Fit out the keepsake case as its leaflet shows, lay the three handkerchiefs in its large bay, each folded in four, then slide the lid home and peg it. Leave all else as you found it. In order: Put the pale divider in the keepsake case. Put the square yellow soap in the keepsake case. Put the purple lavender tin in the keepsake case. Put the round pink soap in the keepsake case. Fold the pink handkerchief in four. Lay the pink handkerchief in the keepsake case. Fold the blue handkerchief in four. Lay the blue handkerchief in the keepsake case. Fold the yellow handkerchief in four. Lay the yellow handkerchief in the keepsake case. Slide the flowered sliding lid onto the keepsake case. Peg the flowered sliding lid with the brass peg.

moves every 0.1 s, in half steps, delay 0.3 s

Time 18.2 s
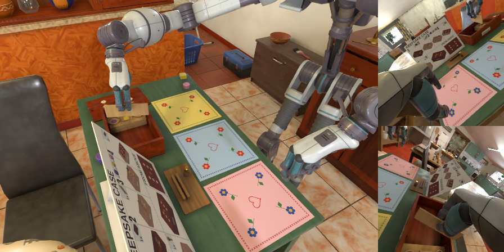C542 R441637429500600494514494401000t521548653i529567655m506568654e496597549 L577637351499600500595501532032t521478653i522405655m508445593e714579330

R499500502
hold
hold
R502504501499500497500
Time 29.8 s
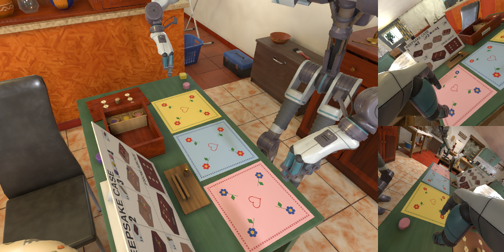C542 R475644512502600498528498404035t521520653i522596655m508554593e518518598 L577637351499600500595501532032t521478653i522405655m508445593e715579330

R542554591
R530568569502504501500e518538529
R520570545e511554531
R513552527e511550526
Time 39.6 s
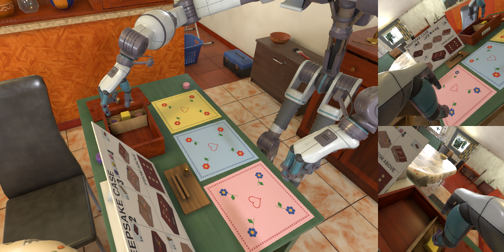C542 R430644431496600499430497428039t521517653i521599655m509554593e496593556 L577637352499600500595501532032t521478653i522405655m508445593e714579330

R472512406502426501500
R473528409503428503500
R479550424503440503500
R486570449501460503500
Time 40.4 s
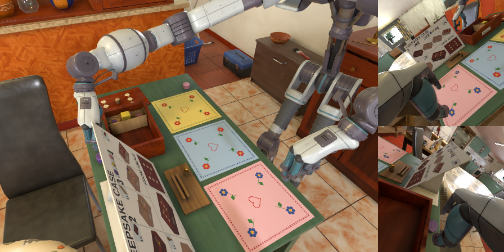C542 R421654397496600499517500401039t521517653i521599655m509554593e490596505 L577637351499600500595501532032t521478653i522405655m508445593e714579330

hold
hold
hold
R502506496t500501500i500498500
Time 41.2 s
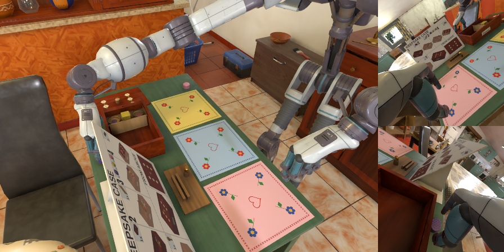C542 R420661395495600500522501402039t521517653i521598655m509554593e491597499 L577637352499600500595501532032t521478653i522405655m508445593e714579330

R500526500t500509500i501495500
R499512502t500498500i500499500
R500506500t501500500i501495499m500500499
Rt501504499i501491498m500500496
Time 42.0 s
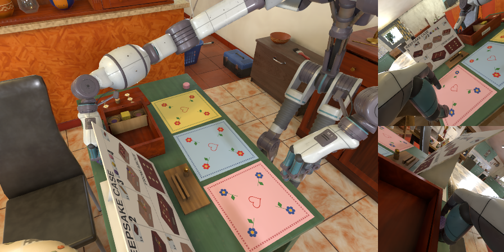C542 R421670394496600499522500403023t521527653i523585655m509554591e493600496 L577637352499600500595501532032t521478653i522405655m508445593e714579330

Rm500500496
Rm500500496
hold
Rm500500496
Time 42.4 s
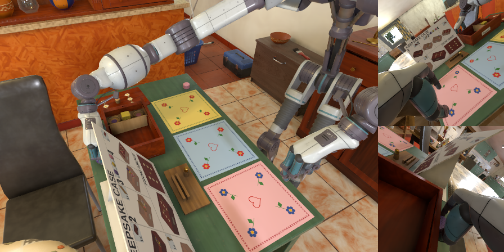C542 R421670394496600499522500403021t522528653i523585654m509555585e493600496 L577637352499600500595501532032t521478653i522405655m508445593e714579330

R500494500
R500482500
R500462500m500501499
R500438500
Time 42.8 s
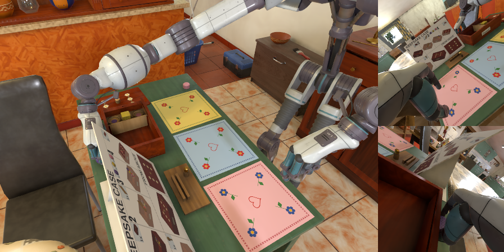C542 R421670394496600499522500403022t522528653i523585654m509555581e493600496 L577637352499600500595501532032t521478653i522405655m508445593e714579330

R500414504
R502396510e478464538
R503400529500506500500
R503420560499512497500
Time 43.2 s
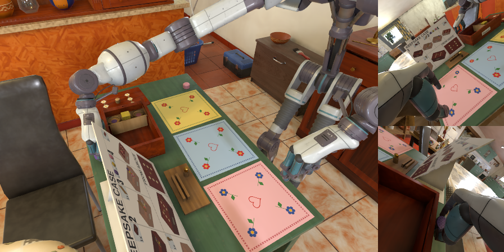C542 R421663394495600499522500402022t522528653i523585654m509555579e492598498 L577637351499600500595501532032t521478653i522405655m508445593e714579330

R505452588499518497500
R503478607499524497500
R504496612501526498500
R505502614501526498500
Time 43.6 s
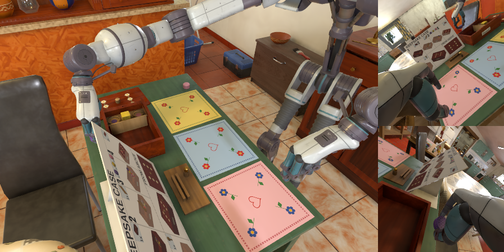C542 R421644400495600499518500402022t522528653i523585654m509556579e488592510 L577637351499600500595501532032t521478653i522405655m508445593e714579330

R505508608499524497500e520484619
R504518601499524497500
R504538575500518500500
R502560542
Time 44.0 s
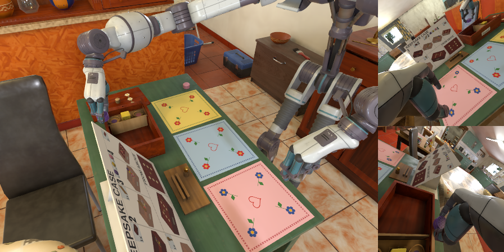C542 R422641422495600500501500400022t522528653i523585654m509556579e490592536 L577637352499600500595501532032t521478653i522405655m508445593e715579330

R502564512
R498550499501500498500
R499528497
hold
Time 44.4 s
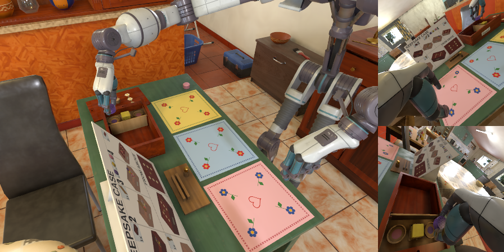C542 R422648437495600500488500401022t522528653i523585654m509556579e494591552 L577637352499600500595501532032t521478653i522405655m508445593e715579330

hold
hold
R500500500
hold
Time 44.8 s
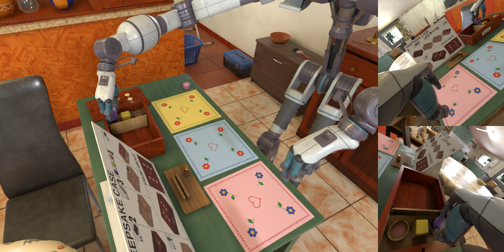C542 R422655437496600501488500401022t522528653i523585654m509556579e495594551 L577637351499600500595501532032t521478653i522405655m508445593e714579330

R502504501499500502500
R504508502
R506512502497500501500
R504510502497500501500
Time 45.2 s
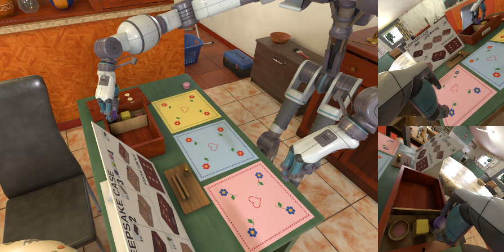C542 R422655437495600501488500401022t522528653i523585654m509556579e495593551 L577637351499600500595501532032t521478653i522405655m508445593e714579330

hold
hold
hold
R500506500
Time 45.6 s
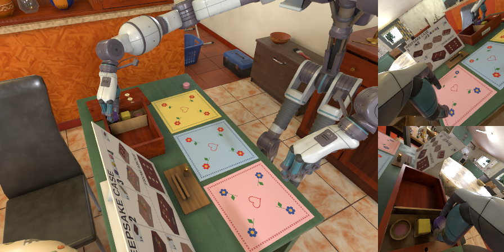C542 R423657438494600499488499401022t522528653i523585654m509556579e496594552 L577637352499600500595501532032t521478653i522405655m508445593e714579330

R500512500
R500514500
R500510500
R500506500
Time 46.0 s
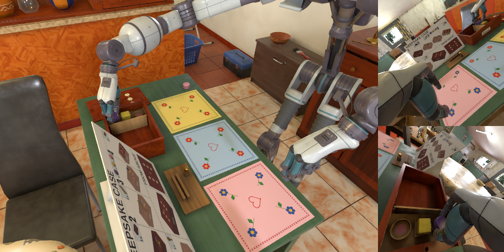C542 R423658438494600499488499401022t522528653i523585654m509556579e496594552 L577637352499600500595501532032t521478653i522405655m508445593e714579330

hold
hold
hold
Rt500504499i500496499
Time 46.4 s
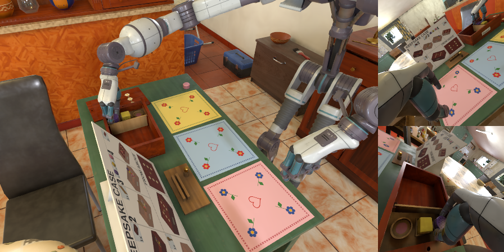C542 R423660438494600499488499401022t522528653i523585654m509556579e496595552 L577637352499600500595501532032t521478653i522405655m508445593e714579330

Rt499500500i500499500
Rt500499500i500501500
Rt500499500
Rt500498500
Ri500501500
Rt500493500i499505500m500500501
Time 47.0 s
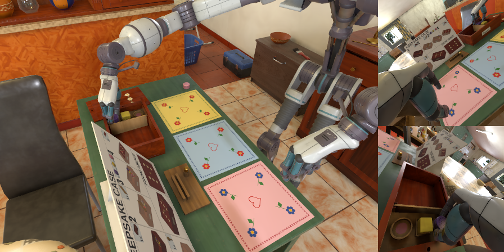C542 R423660437494600499488499401023t522527653i522587655m509556579e496595552 L577637351499600500595501532032t521478653i522405655m508445593e714579330

Rt500491501i499508500m500499506
Rt500490501i499509500m500498509
Rt499489501i499510500m500498509
Rt499488500i499511500m500500507
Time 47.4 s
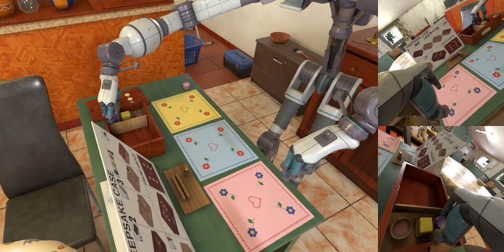C542 R423660437494600499488499401024t522527652i522588654m509555579e496595552 L577637351499600500595501532032t521478653i522405655m508445593e714579330

Rt498486500i498512500m500501505
Rt498485501i498513501
Rt498483501i498513501
Rt497482501i498514501
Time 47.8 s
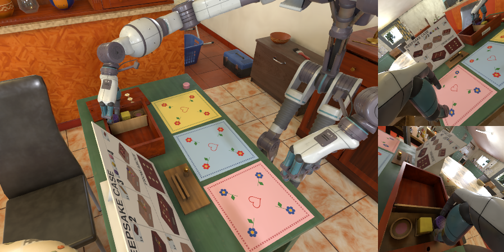C542 R423660438494600499488498401024t523527652i522589654m509554590e496595552 L577637352499600500595501532032t521478653i522405655m508445593e714579330

Rt497481500i498515500
Rt497480500i498516500
Rt497479500i498517500m500500501
Rt497478500i498518500
Rt496476500i497519501
Rt496475500i497520501
Rt496474499i498521500
Rt496473499i498522499
Rt495472499i497523499
R501498503t495471500
R503486503498498499500t497485501i498511501
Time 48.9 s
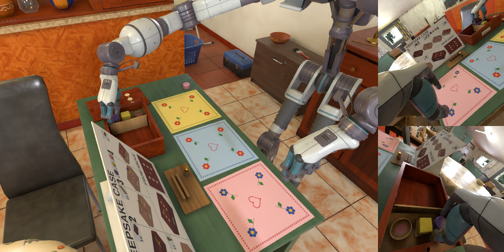C542 R423659437494600499488498401025t523526652i522589655m509554593e496595552 L577637351499600500595501532032t521478653i522405655m508445593e714579330

R507464505t498492500i499507500
R512436507t498498499i500504500
R528422522498496499500t498500500i500502500e499456545
R553436550500494496500
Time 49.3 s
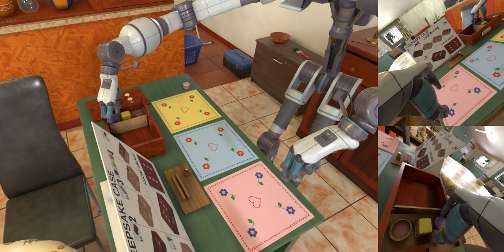C542 R423658437494600499488498401030t523523654i522591654m509554593e496595552 L577637351499600500595501532032t521478653i522405655m508445593e714579330

R573464580500492494500i500499500
R583486593499492491500t500501500
R584498600499492491500
R587504599500492489500
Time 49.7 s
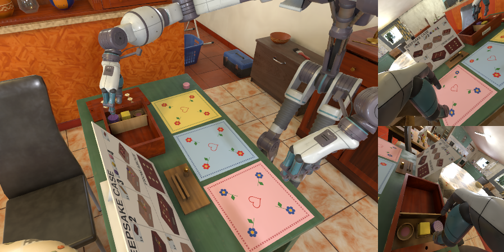C542 R429646442495600498489498401034t521521653i522595655m509554593e496587561 L577637351499600500595501532032t521478653i522405655m508445593e714579330

R585502598500494489500
R587504599500494489500
R584502600502494490500
R586502601502492490500
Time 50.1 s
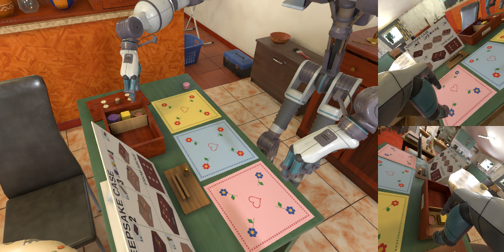C542 R445644461499600498495498400033t521522653i522594654m509554593e504573583 L577637352499600500595501532032t521478653i522405655m508445593e715579330

R584502600500492489500e537358537
R584504600500494489500e540372529 Le499496497
R584504600500494489500
R583500602501494492500
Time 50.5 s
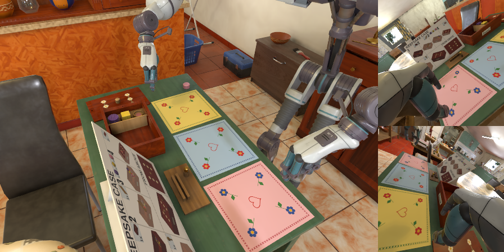C542 R463644481504600499499499400032t521522653i522594654m509554593e512547596 L577637352499600500595501532032t521478653i522405655m508445593e715579330

R582514599501494492500
R575532590501494492500
R563554574501494492500
R545572553500496494500
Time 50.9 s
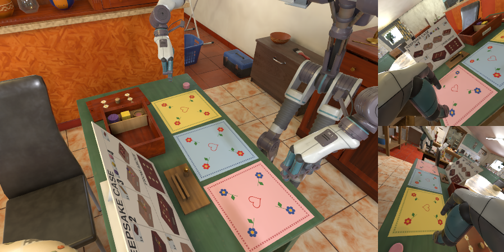C542 R480645500510600499504499400032t521522653i522594654m509554593e520523602 L577637351499600500595501532032t521478653i522405655m508445593e714578330

R527568535502498496500
R516552519502498496500
R506528511
hold
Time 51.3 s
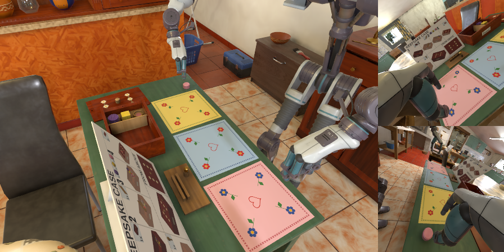C542 R493654515514599499508498400032t521522653i522594654m509554593e526520606 L577637352499600500595501532032t521478653i522405655m508445593e714578330

R502502501
hold
hold
R499506502t500502500i500499500
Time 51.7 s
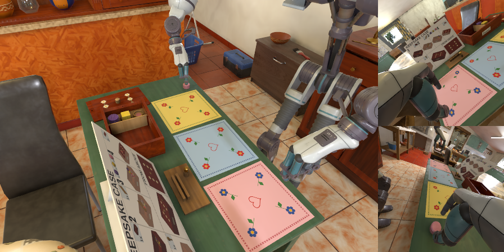C542 R495661518515599500508499400032t521522653i522594654m509554593e524524605 L577637352499600500595501532032t521478653i522405655m508445593e714578330

R499516502t500505500i500495500
R499530502500498500500t500508500i501492500
R499540502t500510500i501490500
R499536502t500511500i501489500
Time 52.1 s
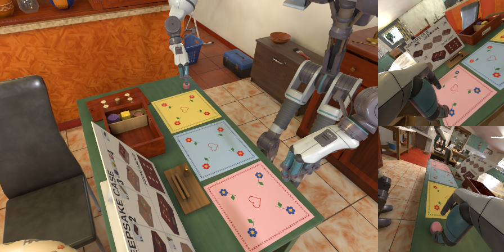C542 R495661518515599500508499400032t521522653i522594654m509554593e524524605 L577637352499600500595501532032t521478653i522405655m508445593e714578330

R499524502t500502500i500498500m500500499
R500512500t500504499i500496499m500500497
Rt500505498i501494498m500499496
Rt500508498i501491498m500500496
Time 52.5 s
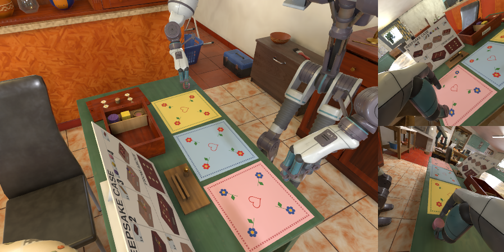C542 R495668518515599500509499400016t521532653i523584655m509554593e522530605 L577637352499600500595501532032t521478653i522405655m508445593e714578330

Rt501509498m500500496
Rt501510498i501491498m500500496
Rm500500496
Rm500500496
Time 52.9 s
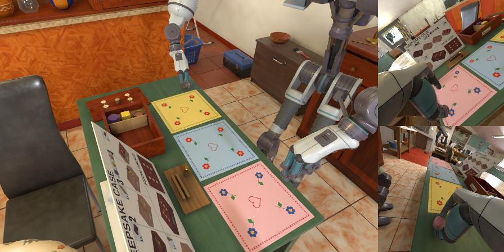C542 R495670518515599500509499400016t521532653i523583654m509554589e522531604 L577637352499600500595501532032t521478653i522405655m508445593e714578330

hold
Rm500500496
hold
hold
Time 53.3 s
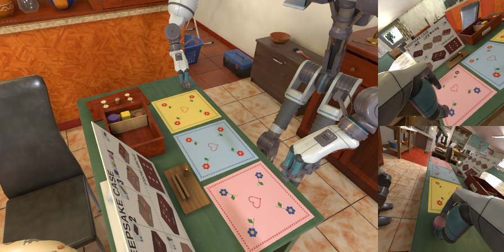C542 R495670518515599500509499400016t521532653i523583654m509554584e522531604 L577637352499600500595501532032t521478653i522405655m508445593e714578330

R499486497m500501498
R496470494
R490438487e511458500
R487414479
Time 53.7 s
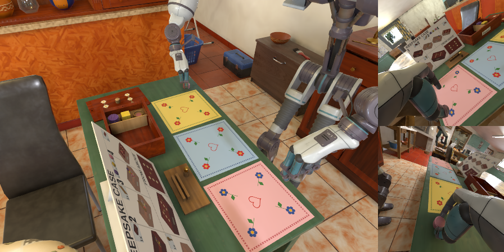C542 R495669518515599500509499400016t521532653i523583654m509554580e522530604 L577637352499600500595501532032t521478653i522405655m508445593e714578330

R476392469
R468392452500502500500
R448420431500504500500
R436456413500506500500
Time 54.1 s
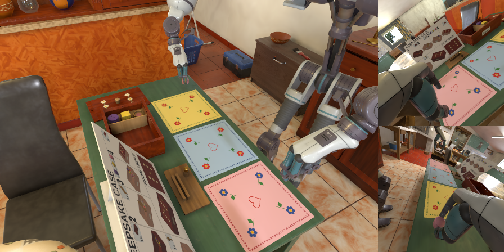C542 R493659516515599500509499400017t521532653i523583654m509555579e524523605 L577637352499600500595501532032t521478653i522405655m508445593e714578330

R426484400
R424496397498506499500
R425500398498506499500
R427500398499506502500
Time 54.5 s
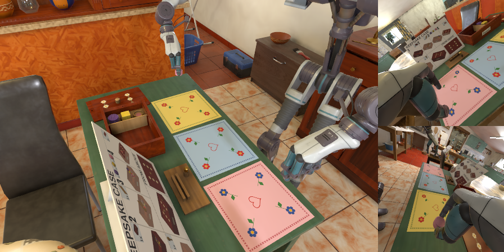C542 R483642501514599501506500400017t521532653i523583654m509555579e520525602 L578637352499600500595501532032t521478653i522405655m508445593e714578330

R427498399499506502500
R427500399499508502500
R425500398499508502500
R425502398501506503500
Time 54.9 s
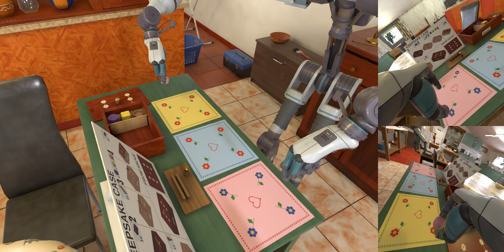C542 R469641484515599500503499400017t521533653i523583654m509555579e512544597 L577637352499600500595501532032t521478653i522405655m508445593e714578330

R427506399501506503500e457602400
R433514405
R452540433500504504500
R476566464
